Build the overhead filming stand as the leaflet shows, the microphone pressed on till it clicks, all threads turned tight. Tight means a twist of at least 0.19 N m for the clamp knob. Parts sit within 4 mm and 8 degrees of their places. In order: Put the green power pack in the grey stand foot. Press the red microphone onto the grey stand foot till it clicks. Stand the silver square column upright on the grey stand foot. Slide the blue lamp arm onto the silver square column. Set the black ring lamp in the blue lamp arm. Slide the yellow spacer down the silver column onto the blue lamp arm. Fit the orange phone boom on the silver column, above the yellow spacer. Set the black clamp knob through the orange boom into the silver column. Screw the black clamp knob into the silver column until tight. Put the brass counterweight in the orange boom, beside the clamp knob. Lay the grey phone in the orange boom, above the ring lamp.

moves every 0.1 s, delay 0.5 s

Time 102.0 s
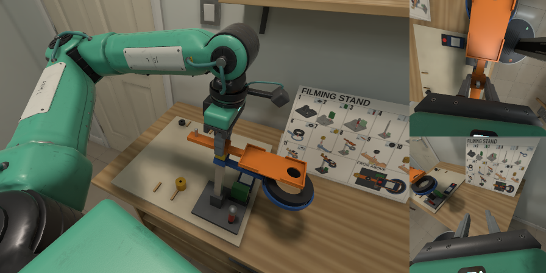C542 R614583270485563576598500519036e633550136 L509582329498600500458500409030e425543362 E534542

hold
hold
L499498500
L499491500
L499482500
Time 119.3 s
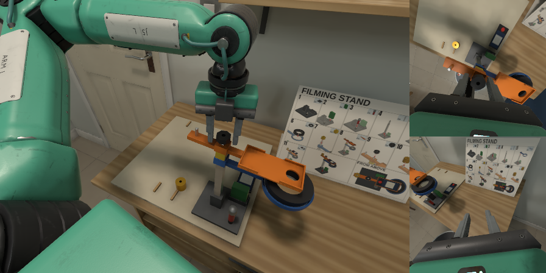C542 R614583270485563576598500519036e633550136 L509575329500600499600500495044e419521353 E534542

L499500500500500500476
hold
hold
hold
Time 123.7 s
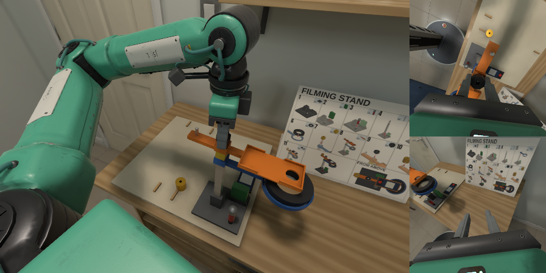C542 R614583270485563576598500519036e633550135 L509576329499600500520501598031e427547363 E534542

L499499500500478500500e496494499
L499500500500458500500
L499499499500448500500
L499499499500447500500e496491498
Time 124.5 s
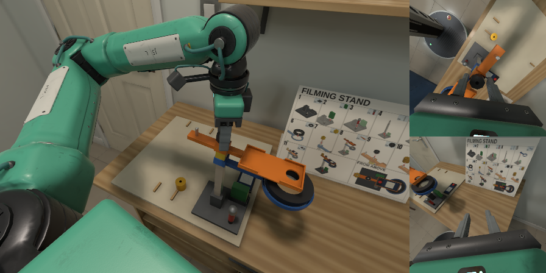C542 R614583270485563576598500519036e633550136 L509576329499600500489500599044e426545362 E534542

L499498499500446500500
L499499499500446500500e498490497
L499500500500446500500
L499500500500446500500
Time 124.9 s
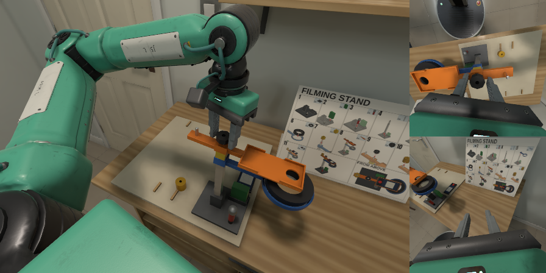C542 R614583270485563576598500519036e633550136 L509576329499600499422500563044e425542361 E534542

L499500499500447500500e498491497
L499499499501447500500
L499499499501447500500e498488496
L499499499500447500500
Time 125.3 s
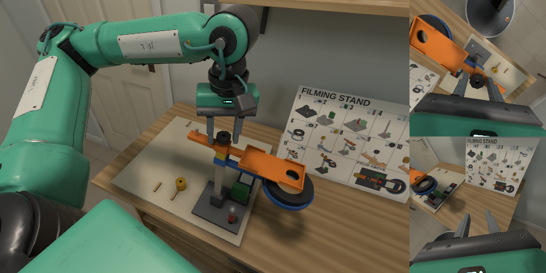C542 R614583270485563576598500519036e633550136 L509576329499600499401499489044e423537360 E534542

L499499499500446500500
L498499500500446500500e498490496
L499499500500447500500
L499499499500447500500
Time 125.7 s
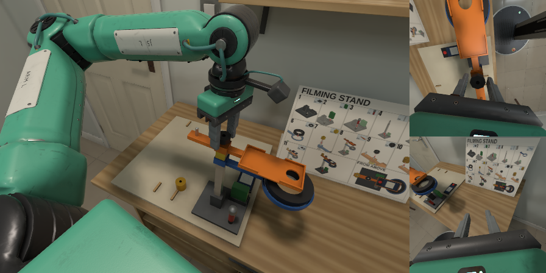C542 R614583270485563576598500519036e633550136 L509576329499600500437500422044e422533359 E534542

L499500499500447500500e499490496
L499500500500447500500
L499499499500446500500
L498499499500446501500e499488495
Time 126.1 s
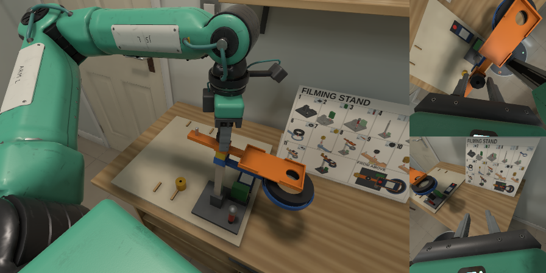C542 R614583270485563576598500519036e633550136 L509575329499600500511500401044e421529357 E534542

L499499499500446501500
L499499500501447500500
L499500500501446500500e499488494
L499500499500449500500
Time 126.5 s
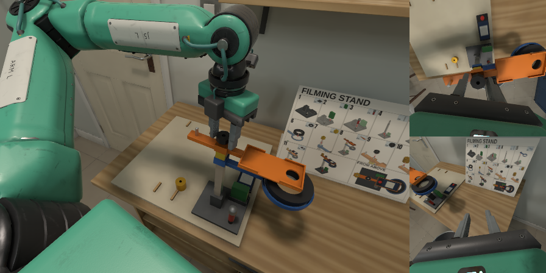C542 R614583270485563576598500519036e633550136 L509576329499600500578500437044e420525355 E534542

L499499499500468500500
hold
L498499500500498500500
L498499500500500500476
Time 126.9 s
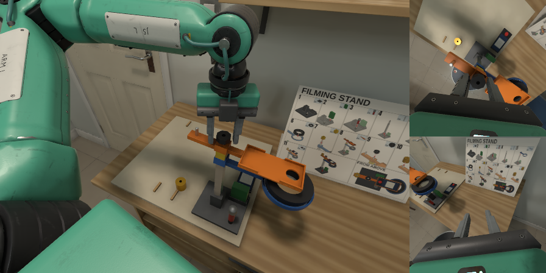C542 R614583270485563576598500519036e633550136 L509575329499600500599501510044e420520353 E534542

hold
L499500499
hold
L499500499500504500500
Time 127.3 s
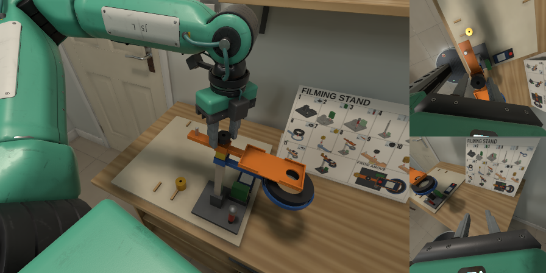C542 R614583270485563576598500519036e633550136 L509575329499600500583501555044e419517352 E534542

L499500500500522500500
L499500500500541500500e502509505
L499500500499552499500
L499500499500554499500
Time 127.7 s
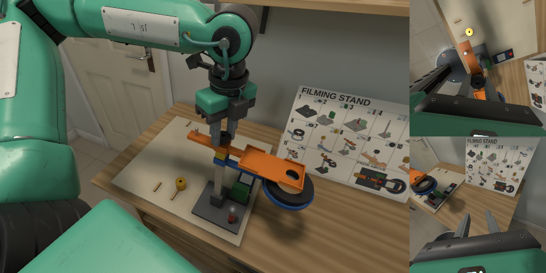C542 R614583270485563576598500519036e633550136 L509575329499600500583501556031e419517352 E534542

L499500499500554499500e502510505
L499500499500554499500
L499500499500554499500
L499500499499554499500e501512505
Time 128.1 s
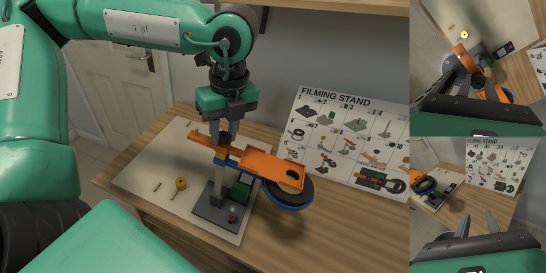C542 R614583270485563576598500519036e633550136 L509575329499600500596501528031e420519353 E534542

L499500500499553499500
L499500499499554499500
L499500499499554499500e502509503
L499500499499554499500
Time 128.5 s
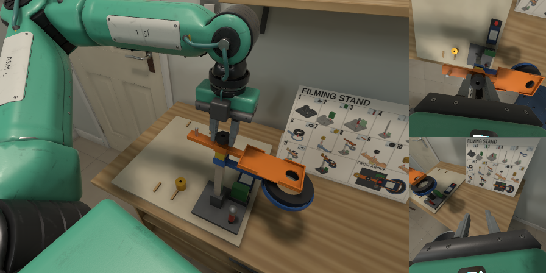C542 R614583270485563576598500519036e633550136 L509576329499600500588501452031e420523355 E534542

L499500499499553499500
L499500499499554499500
L499500499499553499500e502511503
L499500499499553500500
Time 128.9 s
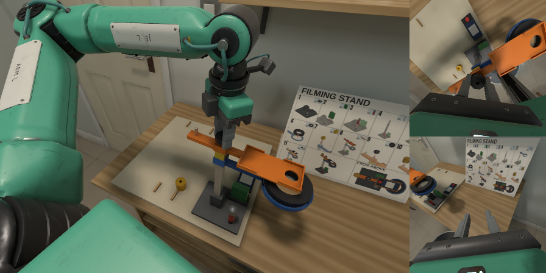C542 R614583270485563576598500519036e633550136 L509576329499600500528501404031e421528357 E534542

L499500499499554500500e502509503
L499500500499554500500
L499500499499554500500
L499500499499554500500e504510503
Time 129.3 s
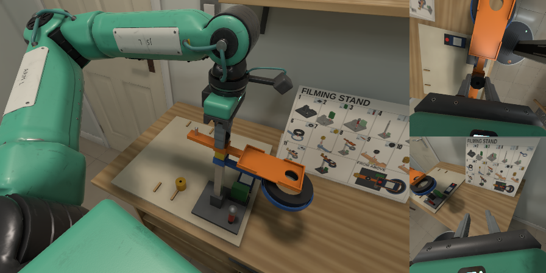C542 R614583270485563576598500519036e633550136 L509576329499600501451500413031e422533359 E534542

L499500499499554500500
L499500499499553500500
L499500499499554500500e503510503
L499500499499554500500
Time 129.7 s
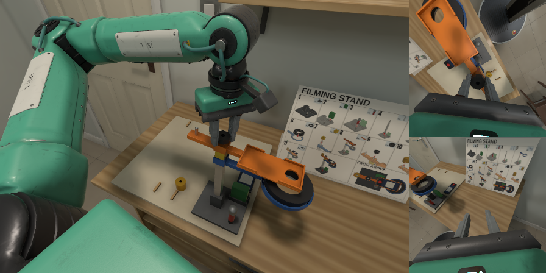C542 R614583270485563576598500519036e633550136 L509576329499600501404500472031e423536360 E534542

L499500499499554500500
L498500499500554500500e504510502
L499500500500553500500
L499500500500550500500
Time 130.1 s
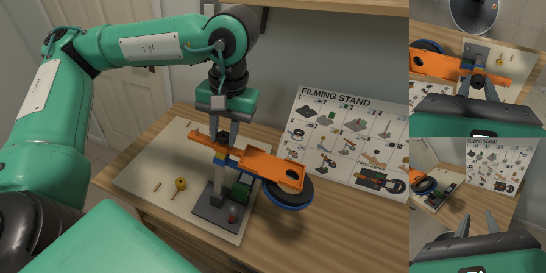C542 R614583270485563576598500519036e633550136 L509576329500600500412500548031e425541361 E534542

L499500500500532500500
L499500499500512500500e501499500
hold
hold
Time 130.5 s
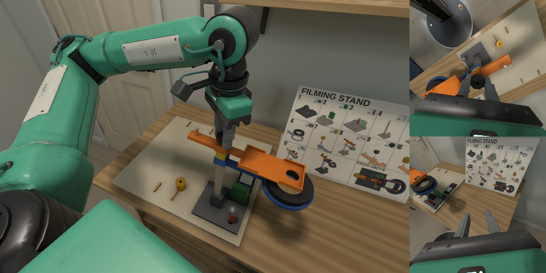C542 R614583270485563576598500519036e633550135 L509576329500600500473500596031e426545362 E534542

L498500500500500500513
hold
hold
L499499499
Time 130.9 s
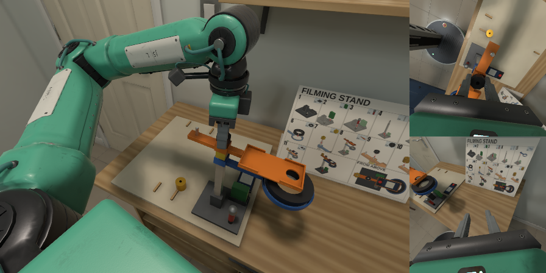C542 R614583270485563576598500519036e633550136 L509576329499600499520501598031e427547363 E534542

L499499499500496500500
L499499499500478500500
L499499499500458500500
L499499499500448500500e496491498
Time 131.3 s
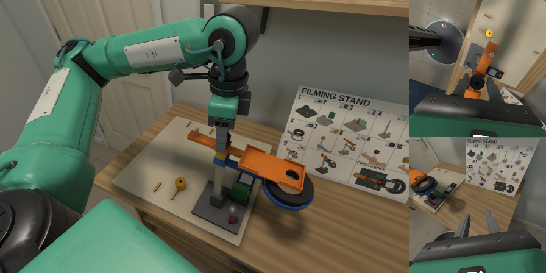C542 R614584270485563576598500519036e633550136 L509576329499600500520501598044e427547363 E534542

L499499500500447500500
L499499500500446500500
L499500499500446500500e497489497
L499500499500446500500
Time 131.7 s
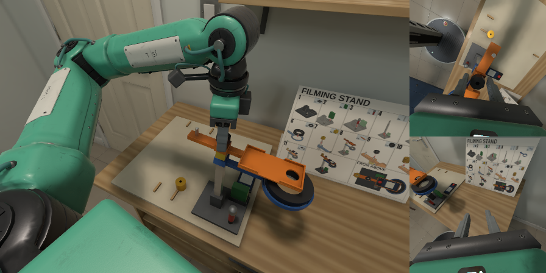C542 R614583270485563576598500519036e633550136 L509576329499600499508501600044e427546362 E534542

L499499499500446500500
L499499500500446500500
L499499500500447500500e497490497
L498499499500447500500
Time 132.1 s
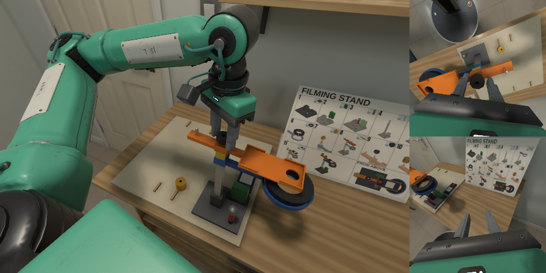C542 R614583270485563576598500519036e633550136 L509576329499600499436500577044e425543362 E534542

L498499499500446500500
L499500499500446500500e498490497
L499500500500446500500
L499499500500447500500
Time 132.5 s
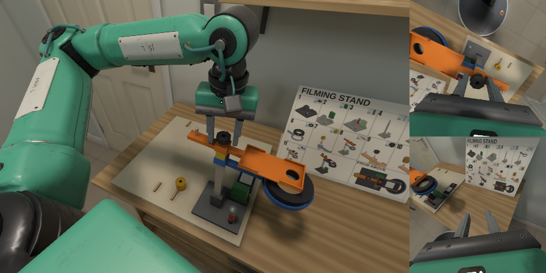C542 R614583270485563576598500519036e633550136 L509576329500600500400500509044e424539361 E534542

L499499499500446500500e498489496
L499499499500446501500
L499499499500446501500
L499499500501447500500
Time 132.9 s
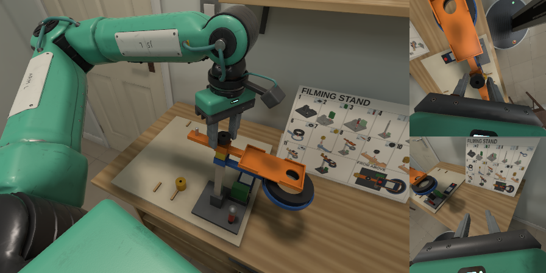C542 R614583270485563576598500519036e633550136 L509576329500600500423499436044e422535359 E534542

L499500500501446500500e497489496
L498500499500446500500
L499499499500446500500
L499499499500447500500e499489495
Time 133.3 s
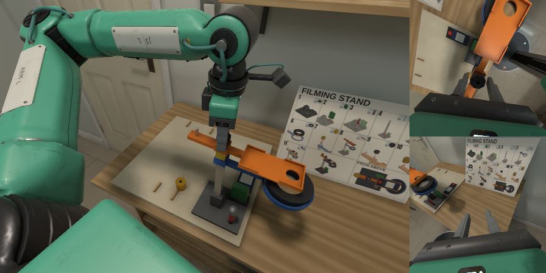C542 R614583270485563576598500519036e633550136 L509576329499600499491499400044e422530358 E534542

L499499499500446500500
L499500499500446500500
L499500500500447501500e500488495
L499499500500447501500
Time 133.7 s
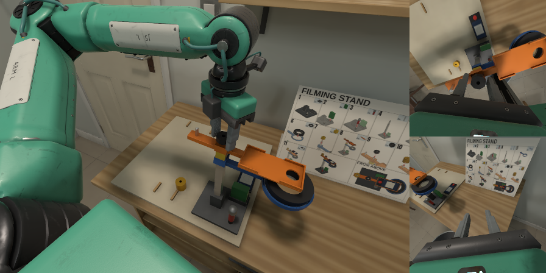C542 R614583270485563576598500519036e633550136 L509576329499600500564500423044e421526356 E534542

L499499499501450500500
L499499499500468500500
L498499499500487500500
hold
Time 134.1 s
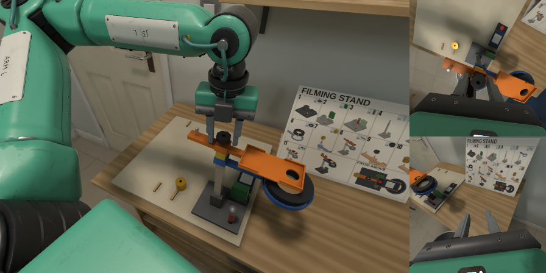C542 R614583270485563576598500519036e633550136 L509576329500600499600500491044e420522354 E534542

L499500500500500500476
hold
hold
hold
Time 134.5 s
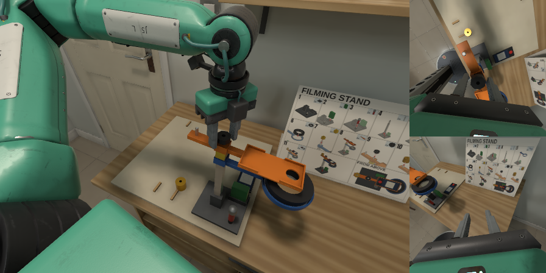C542 R614583270485563576598500519036e633550136 L509576329499600499584501554044e419517352 E534542

L498500499500504500500
L498500499500522500500
L499500500500542500500e501507504
L499500500500552500500
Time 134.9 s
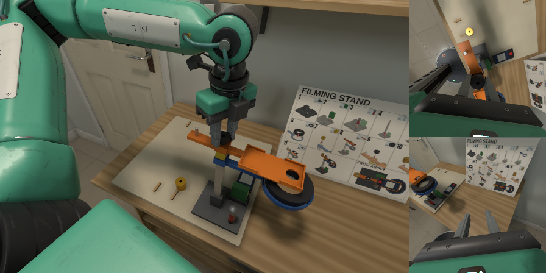C542 R614583270485563576598500519036e633550136 L509576329499600499583501556031e419517352 E534542

L499500499500553499500
L499500499500553499500e501511506
L499500500500553499500
L499500500500554499500
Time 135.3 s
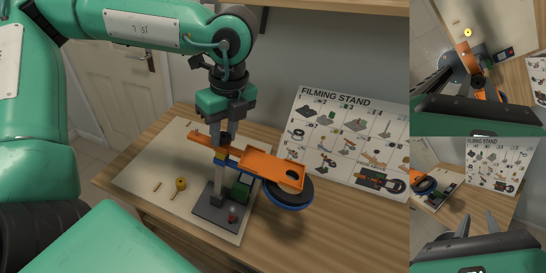C542 R614583270485563576598500519036e633550136 L509576329499600500589501545031e419518353 E534542

L499500500499554499500e501511504
L499500499499554499500
L499500499499554499500
L499499499499553499500e501511504
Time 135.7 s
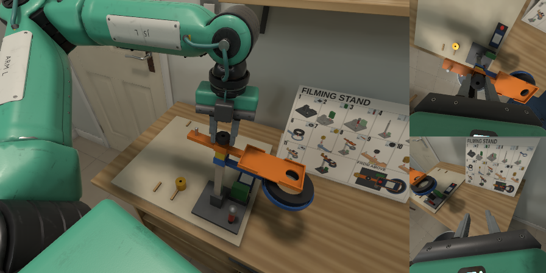C542 R614583270485563576598500519036e633550136 L509576329499600500595501470031e420522355 E534542

L499499499499554499500
L499500499499554499500
L499499499499554499500e501510503
L499499499499554499500
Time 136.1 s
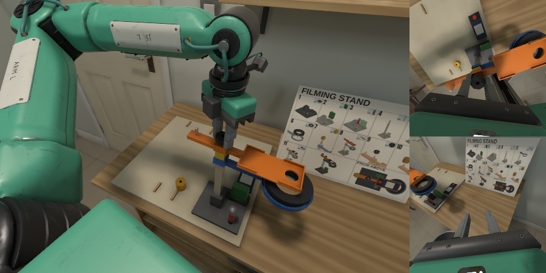C542 R614583270485563576598500519036e633550136 L509576329498600500546501411031e421527357 E534542

L499499499499554499500
L499499499499554500500e501511504
L499499499499553500500
L499499499499553500500
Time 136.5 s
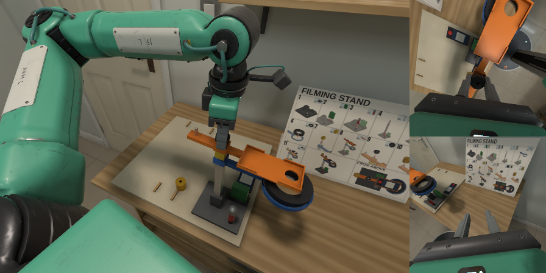C542 R614583270485563576598500519036e633550136 L509576329499600501470500405031e422532358 E534542

L499500499499554500500e503510503
L499500499499554500500
L499499499499554500500
L499499499499554500500e503509502
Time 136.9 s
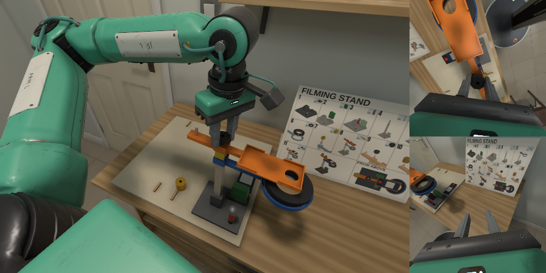C542 R614583270485563576598500519036e633550135 L509576329499600501411500454031e423536359 E534542

L499500499499554500500
L499500499499554500500
L499499499499554500500e503510503
L499500499500554500500
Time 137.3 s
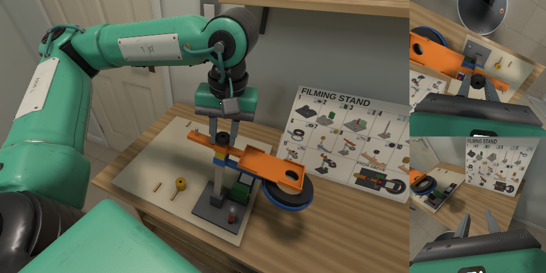C542 R614584270485563576598500519036e633550136 L509576329500600501405500530031e424540361 E534542

L499500499500550500500
L498499499500532500500
L498499500500512500500
hold
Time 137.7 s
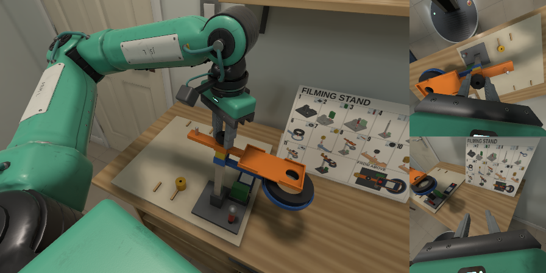C542 R614583270485563576598500519036e633550136 L509576329500600500453500588031e425544362 E534542

hold
L499499499500500500513
hold
hold
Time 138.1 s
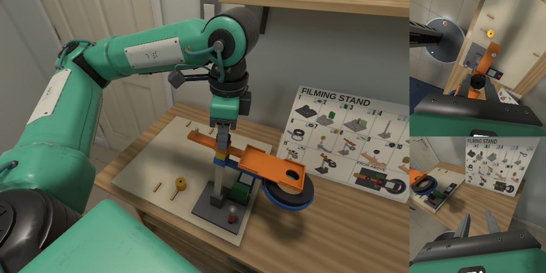C542 R614583270485563576598500519036e633550136 L509576329500600500518501598031e427548363 E534542

hold
L499500500500496500500
L499500500500478500500e498492498
L499499499500458500500
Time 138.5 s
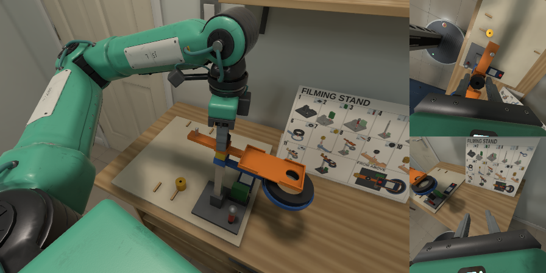C542 R614583270485563576598500519036e633550136 L509576329500600499520501598044e427548363 E534542

L498499499500449500500
L498500499500447501500
L499500500500447500500e497489497
L500499500500446500500
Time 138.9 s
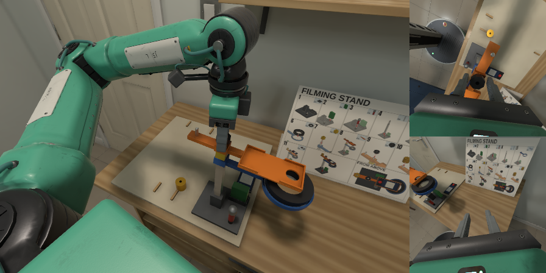C542 R614583270485563576598500519036e633550136 L509576329500600499514501599044e427548363 E534542

L499499499500446500500
L499499499500446500500
L499499499500447500500e497489497
L498499500500446500500
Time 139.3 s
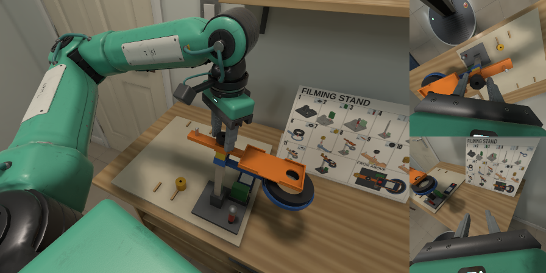C542 R614583270485563576598500519036e633550136 L509576329499600499444500583044e425544362 E534542

L498499499500446500500
L499500499500446500500e498490497
L499500500500447500500
L499499500500446500500
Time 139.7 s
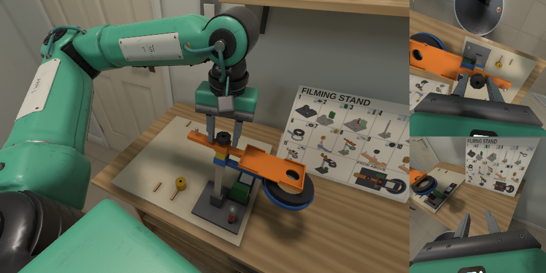C542 R614583270485563576598500519036e633550136 L509576329500600500402500519044e424540361 E534542

L499499499500446500500
L499499499500447500500e499489496
L499499499500447500500
L498499500500446501500
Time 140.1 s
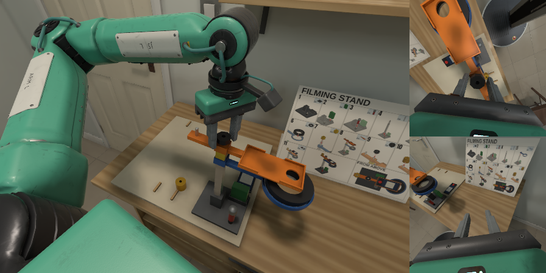C542 R614583270485563576598500519036e633550136 L509576329499600500417499444044e423536359 E534542

L499500500500447501500e498490497
L499500500501446500500
L499499499501446500500
L499499499500446500500e498490496
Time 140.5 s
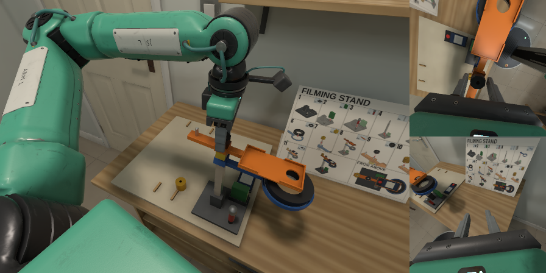C542 R614583270485563576598500519036e633550136 L509576329500600499481499402044e422532358 E534542

L499499499500446500500
L499499499500446500500
L499499499500446500500e499489495
L498499500500446501500
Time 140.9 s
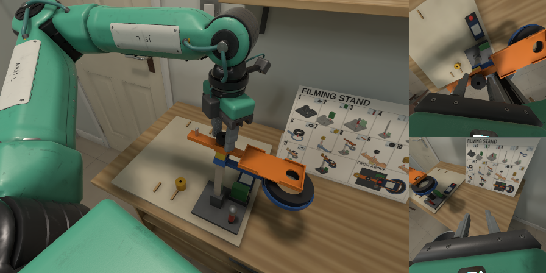C542 R614583270485563576598500519036e633550136 L509576329499600500556500417044e421527357 E534542

L499499499500447501500
L499500499500450500500e500488494
L499500500501469500500
L499499499500488500500
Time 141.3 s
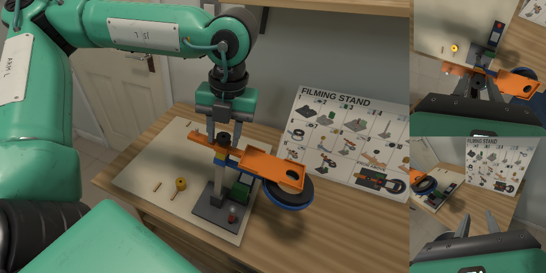C542 R614583270485563576598500519036e633550136 L509576329500600499598500482044e420523355 E534542

hold
L498500500500500500476
L498500500
hold
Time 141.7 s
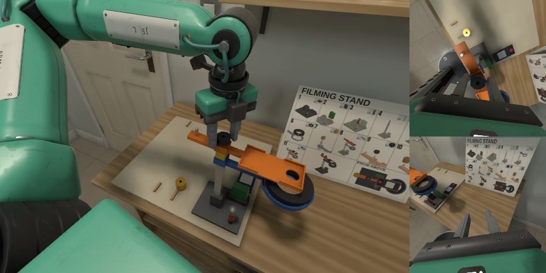C542 R614583270485563576598500519036e633550136 L509576329500600499586501552044e419518352 E534542

hold
L499499500500504500500
L499499500500522500500
L499499499500542500500
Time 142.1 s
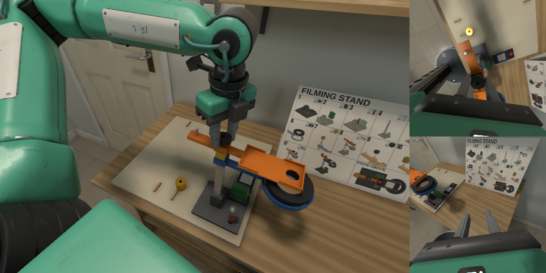C542 R614583270485563576598500519036e633550136 L509576329499600499583501556031e419517352 E534542

L499499499500552500500
L499499500500554499500e502511505
L498499500500554499500
L499499499500553499500
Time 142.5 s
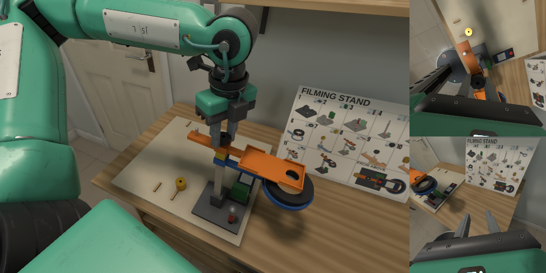C542 R614583270485563576598500519036e633550136 L509576329499600499586501551031e419517352 E534542

L499499499500553499500e502510504
L499499499500554499500
L499499499500555499500
L499499499499554499500e501510504
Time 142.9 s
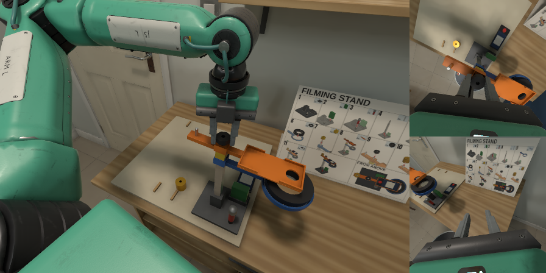C542 R614583270485563576598500519036e633550135 L509576329499600499598501479031e420522354 E534542

L499499500499553499500
L499499499499553499500
L499499499499554499500e501510503
L499499499499554499500
